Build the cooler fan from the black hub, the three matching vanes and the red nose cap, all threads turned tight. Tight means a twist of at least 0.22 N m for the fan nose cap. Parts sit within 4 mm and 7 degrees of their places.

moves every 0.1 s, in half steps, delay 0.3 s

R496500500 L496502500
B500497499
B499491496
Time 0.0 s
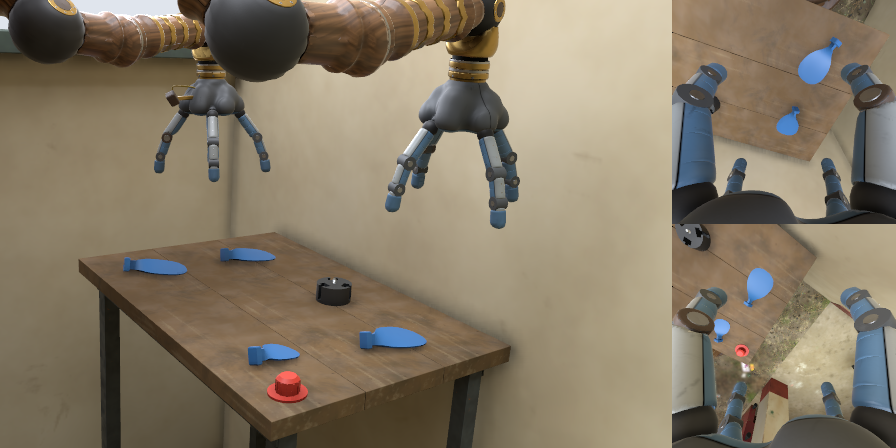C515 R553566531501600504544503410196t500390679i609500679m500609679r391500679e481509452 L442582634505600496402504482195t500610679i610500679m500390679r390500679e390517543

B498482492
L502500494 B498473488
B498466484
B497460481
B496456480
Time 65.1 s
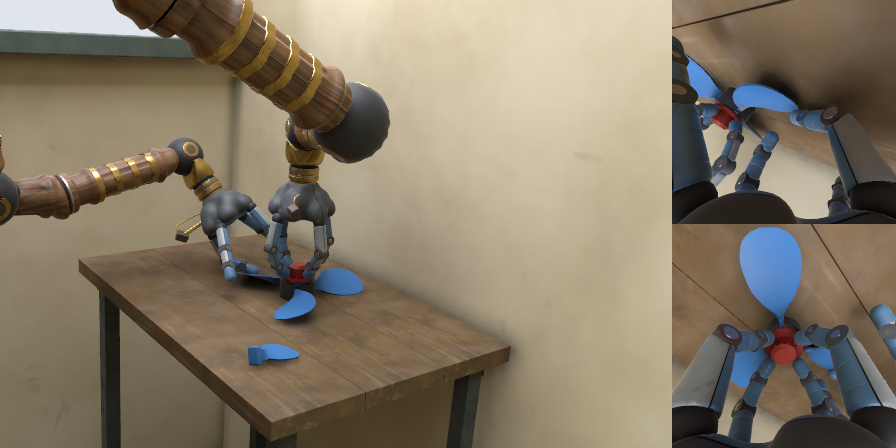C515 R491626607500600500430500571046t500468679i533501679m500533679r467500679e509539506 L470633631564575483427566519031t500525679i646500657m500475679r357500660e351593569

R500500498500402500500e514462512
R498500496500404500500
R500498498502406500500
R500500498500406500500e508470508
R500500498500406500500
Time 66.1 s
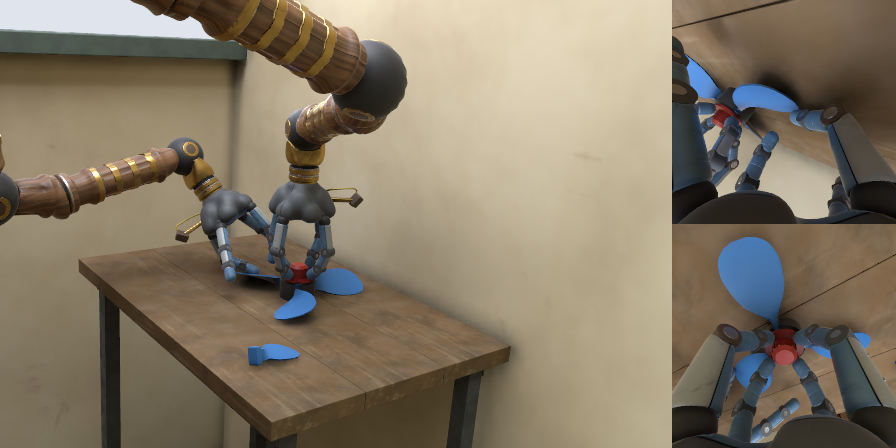C515 R491626607500600500449500414046t500468679i533501679m500533679r467500679e514524511 L470633631564575483427566519031t500525679i646500657m500475679r357500660e351593569

R500498496500470502500
hold
hold
R500502498m500499500
Rt500505500i496499500m500495500r505500500
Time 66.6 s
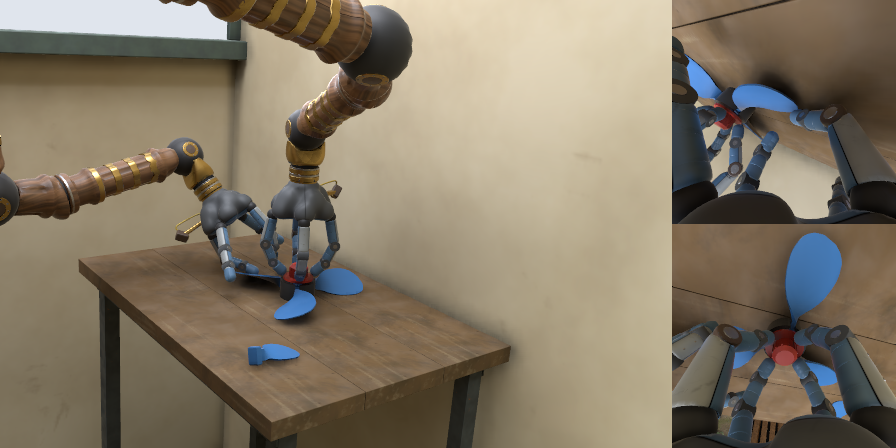C515 R491626607500600500514500401046t500468679i533501679m500533679r467500679e515514515 L470633631564575483427566519031t500525679i646500657m500475679r357500660e351593569

R500500496500502500500
Rt500505500i496500500m500495500r505500500
R502500498502502500500t500505500i495500500m500495500r505500500
R500502498502504500500t500504500m500495500r505500500
R500502498500512500500t500502500i495500500m500498500r505500500
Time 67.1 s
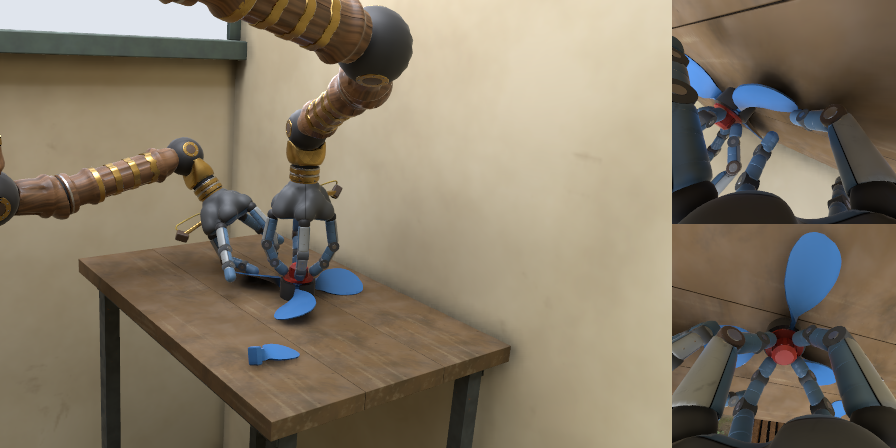C515 R491625607500600499513500401038t500472679i530500679m500529679r471500679e515514515 L470633631564575483427566519031t500525679i646500657m500475679r357500660e351593569

R500502498500532498500t500499499i495500500m500500499r500500499e500490504
R500504498500556498500t500502499i499500499m500496498r503500498
R498504498500578500500t500507497i493500496m500489495r510500495e499544480
R498504498500592502500t500512495i486501492m499482492r518499492e493584462
R500504496500598500500t500514493i481501490m498479489r521499489e491568468
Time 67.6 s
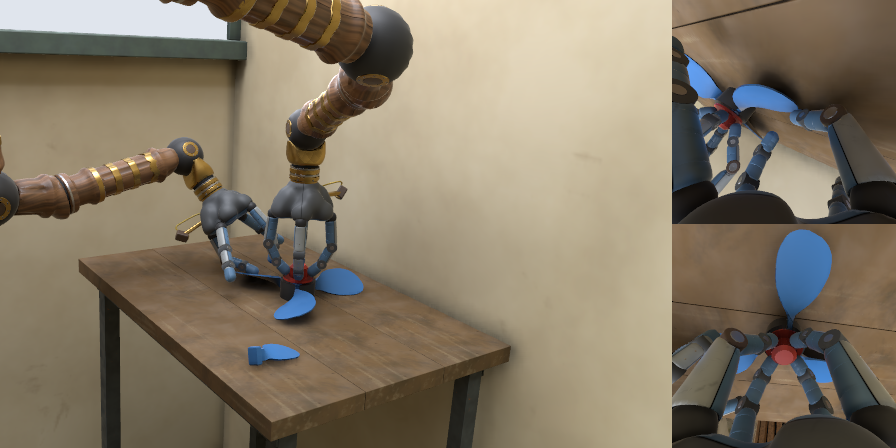C515 R491625607500600500495500400034t500474679i525500679m500527679r473500679e515514515 L470633631564575483427566519031t500525679i646500657m500475679r357500660e351593569

R502504496500598498500r520499490
R500502498500598498500m498480490
R498502498500598500500
R498502498500598500500r519498490e496514496
R500502498500598500500
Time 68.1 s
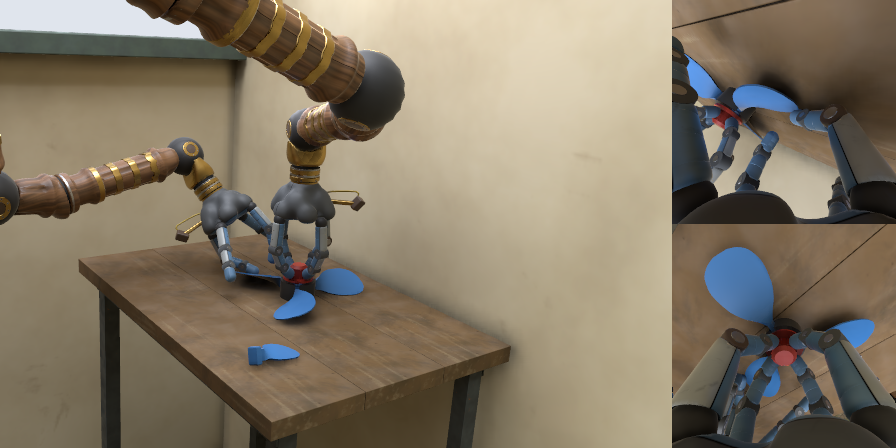C515 R491626607500600500420500439030t500476678i524500678m501525679r475501678e513529509 L470632631564575483427566519031t500525679i646500657m500475679r357500660e351593569

R500502498500598500500
R500502498500598500500e494512496
R500502496500598500500
R500502498500598500500
R500502498500598500500e490516498
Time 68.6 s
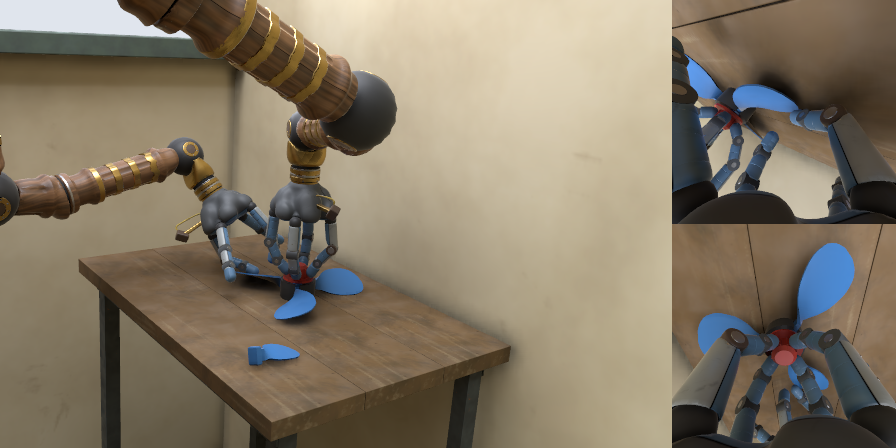C515 R491626607500600500404500528030t500476678i524499678m501525679r475500678e511536507 L470633631564575483427566519031t500525679i646500657m500475679r357500660e351593569

R500502498500598500500
R500502498500598500500
R498502498500598500500e488518498
R498502498500600500500
R500502498500600500500
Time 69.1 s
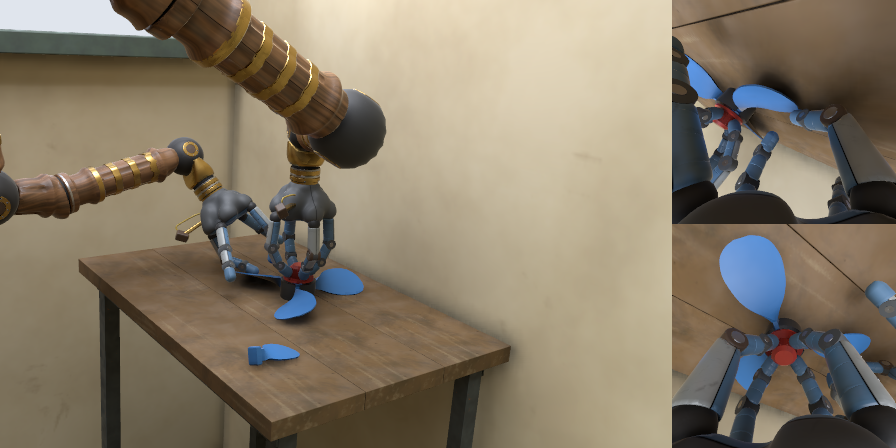C515 R491626607500600500465500594030t500476678i524499678m501525679r475500678e508542505 L470633631564575483427566519031t500525679i646500657m500475679r357500660e351593569

R500502498500602500500e484518500
R500502498500602500500
R500502498500602500500
R498502496500602500500i482502490m497480490r519498490e482520500
R500502496500602498500
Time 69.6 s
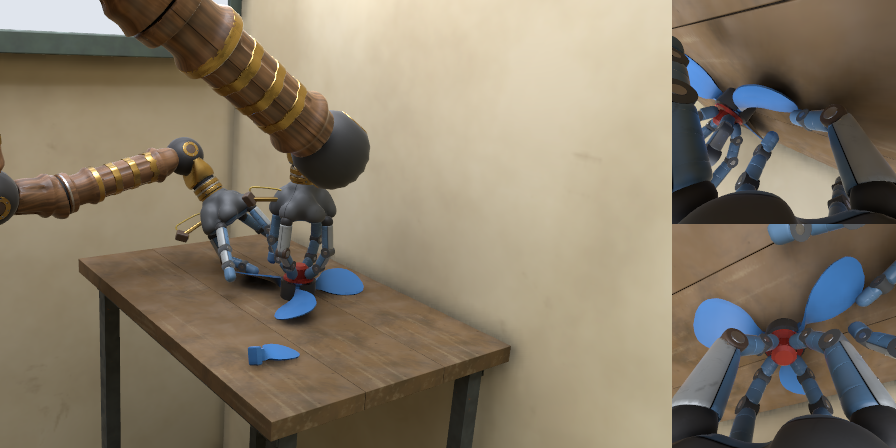C515 R491626607500600500556500583030t500476678i524499678m501525679r475500678e503549503 L470632631564575483427566519031t500525679i646500657m500475679r357500660e351593569

R500502498500602498500
R500502498500602500500e480518501
R498502498502600500500e486512502
R500502496502592498500e490506502
R500502498500578498500
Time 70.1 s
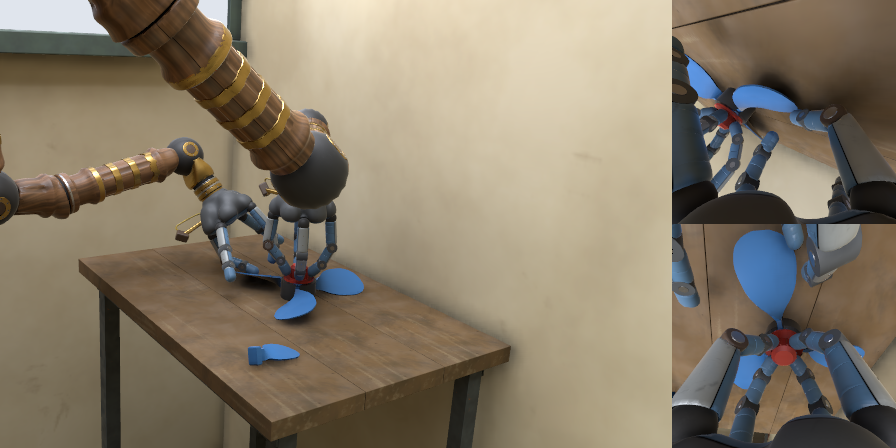C515 R491626607500600499600500500030t500476678i524500678m500525679r475500679e496557503 L470633631564575483427566519031t500525679i646500657m500475679r357500660e351593569

R498502498500546500500
R498502498502516500500
hold
hold
R500502498500498500500t500510495i487501494m499485493r515499493
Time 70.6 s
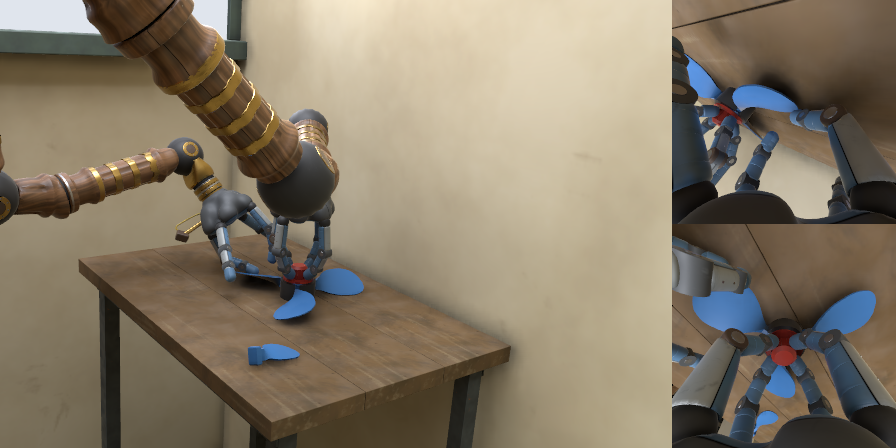C515 R491626607500600500579500439029t500476678i524500678m500525679r475500679e491560503 L470633631564575483427566519031t500525679i646500657m500475679r357500660e351593569

R500500498t500503499i496500498m500495498r505500498
R500500498500496500500t500499500i501500500m500501500r499500500
R500500498500490500500t500499500i501500500m500501500r499500500
R500500498502478500500t500498500i502500500m500501500r499500500
R500500498502460500500t500498499i502500499m500502499r498500499e520484503
R500500498500432500500t500494499i506500499m500506499r495500499
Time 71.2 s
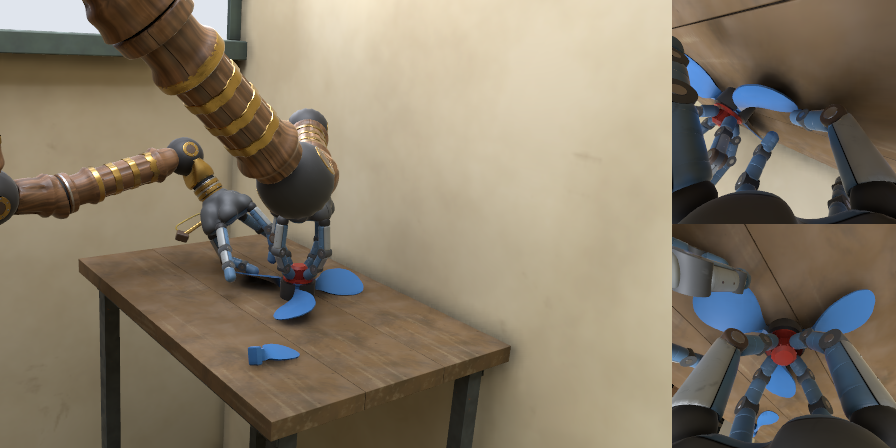C515 R491626607500600500580500439032t500475679i525500678m500526679r474500679e491561502 L470633631564575483427566519031t500525679i646500657m500475679r357500660e351593569

R500500498500408500500t500495500i505500501r494501500e532468507
R500500498500398500500i504500501m501504500r496501500
R500500496500398500500i502500501
R500500496500398502500t500499500e530464507
R500502498500396502500
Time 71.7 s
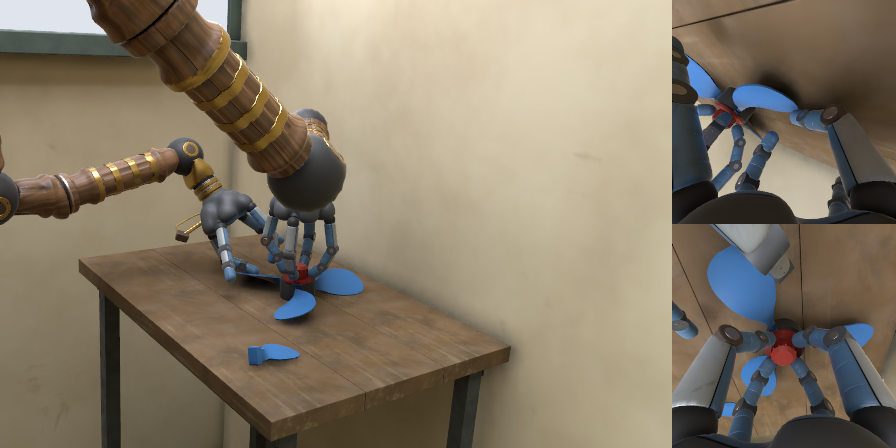C515 R491626607500600500599500486043t500469678i530500678m499531678r469499678e496557502 L470633631564575483427566519031t500525679i646500657m500475679r357500660e351593569

R502500498500398500500e530462509
R500500498500400500500
R500500498500402502500
R498500498500402502500e522464511
R500500496500402500500
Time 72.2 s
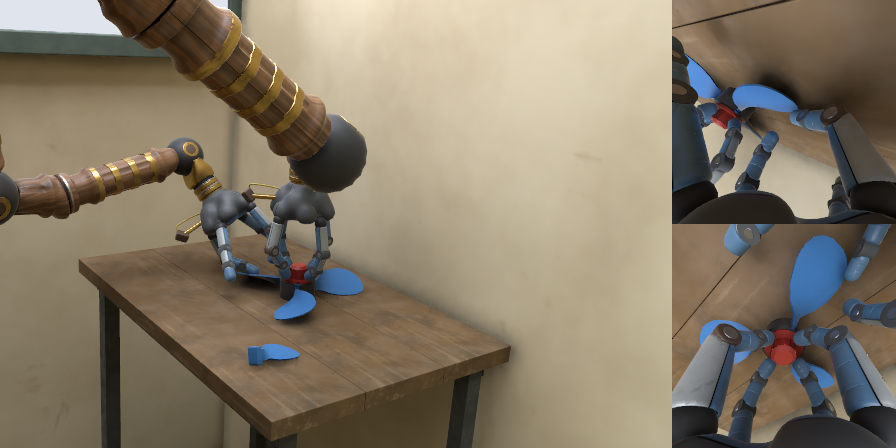C515 R491626607500600500567500574046t500467678i532500679m500533678r467500678e503550503 L470633631564575483427566519031t500525679i646500657m500475679r357500660e351593569

R500500498500400500500
R500502498500400500500e518464510
R500500498500402500500
R502500498500402500500
R500500498500402502500e516464510
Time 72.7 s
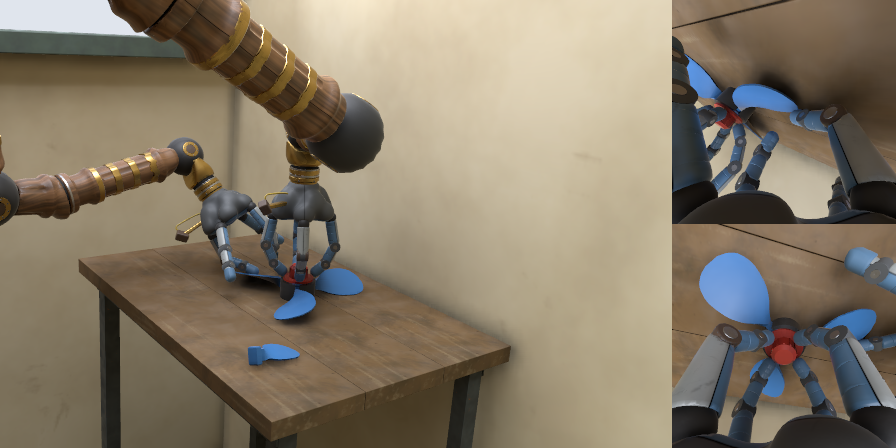C515 R491626607500600500479500598046t500467678i532500679m500533678r467500678e507543505 L470633631564575483427566519031t500525679i646500657m500475679r357500660e351593569

R500500496500402502500
R500500498500402500500e518454514
R498500498500402500500
R500498498500402500500e512462512
R500500498500404500500
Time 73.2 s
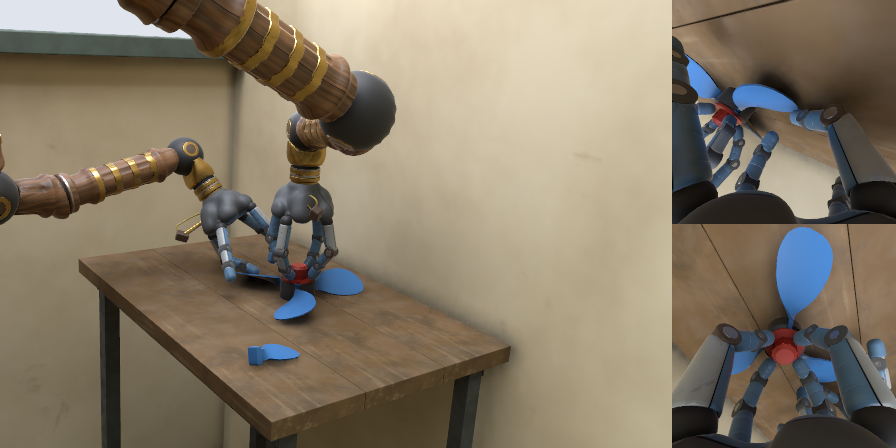C515 R491626607500600500409500541046t500467678i532500679m500533678r467500678e511535507 L470633631564575483427566519031t500525679i646500657m500475679r357500660e351593569

R500500496500404500500
R498502498500406500500e508474508
R500500498500406500500e510466510
R500500498500406502500e511440520
R500500498500406502500e511414530
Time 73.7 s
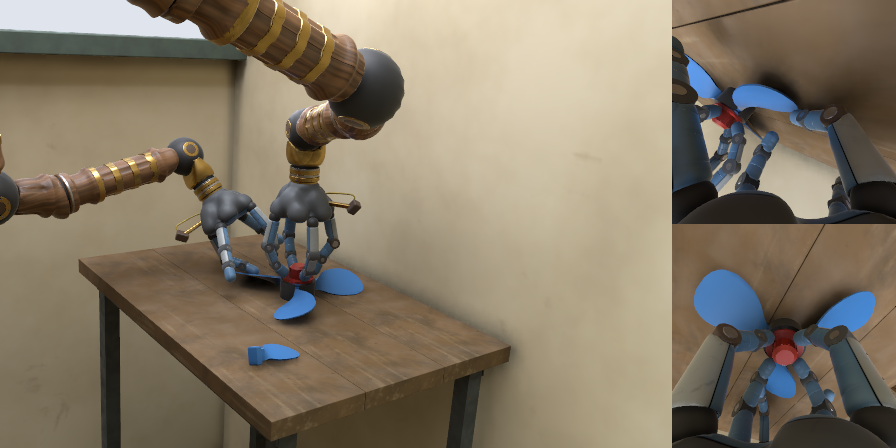C515 R491626607500600499413500452046t500467678i532500679m500533678r467500678e513528509 L470633631564575483427566519031t500525679i646500657m500475679r357500660e351593569

R502500498502406500500e507430526
R500500498500408500500
R498500496500432500500
R500500496500470500500
hold
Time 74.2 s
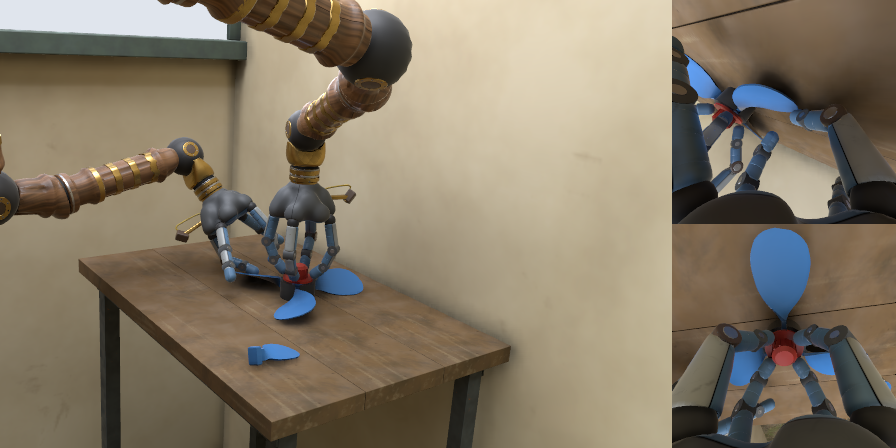C515 R491626607501600500483500401046t500467678i532500679m500533678r467500678e515514515 L470633631564575483427566519031t500525679i646500657m500475679r357500660e351593569

hold
hold
Rt500504500i496500500m500496500r504500500
hold
R500500498500502500500t500504500i495500500m500496500
Rt500504500i495500500m500496500r504500500
